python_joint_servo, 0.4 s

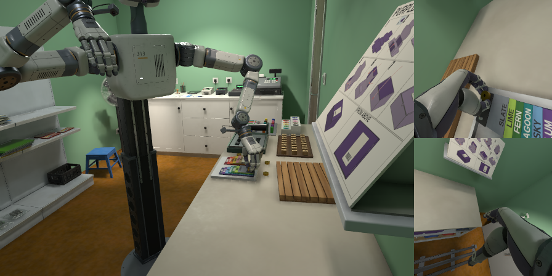R joints 73 72 -37 124 -101 99 -136, 456 -325 524, 0 0 -100, 100 0 0, 96, tips 15 -12 123, 21 106 124, 4 106 125, -13 107 122, -28 104 102. L joints 71 57 -125 106 3 -35 96, 457 267 55, -1 0 -100, -97 23 1, 18, tips 16 -30 124, 24 -63 125, 6 -63 125, -10 -41 57, -22 -41 52. Torso joints 915. Base. Camera 1233 -605 559, -74 60 -29, 64 77 -5
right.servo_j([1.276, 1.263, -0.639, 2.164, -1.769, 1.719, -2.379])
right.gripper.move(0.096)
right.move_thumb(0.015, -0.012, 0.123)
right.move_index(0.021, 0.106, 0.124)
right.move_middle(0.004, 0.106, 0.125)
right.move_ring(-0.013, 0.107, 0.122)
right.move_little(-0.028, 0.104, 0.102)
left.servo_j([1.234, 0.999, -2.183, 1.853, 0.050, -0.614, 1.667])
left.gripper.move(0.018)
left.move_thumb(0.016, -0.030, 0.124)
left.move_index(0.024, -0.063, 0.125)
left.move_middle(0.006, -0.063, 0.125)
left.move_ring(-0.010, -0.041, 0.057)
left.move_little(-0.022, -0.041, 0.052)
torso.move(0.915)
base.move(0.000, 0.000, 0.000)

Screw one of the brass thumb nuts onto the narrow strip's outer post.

right.servo_j([1.277, 1.263, -0.638, 2.162, -1.768, 1.721, -2.381])
left.servo_j([1.467, 0.876, -2.462, 1.555, -0.115, 0.275, 1.214])
left.gripper.move(0.004)
left.move_thumb(0.016, -0.042, 0.121)
left.move_index(0.022, -0.058, 0.123)
left.move_middle(0.006, -0.057, 0.122)
left.move_ring(-0.010, -0.042, 0.056)
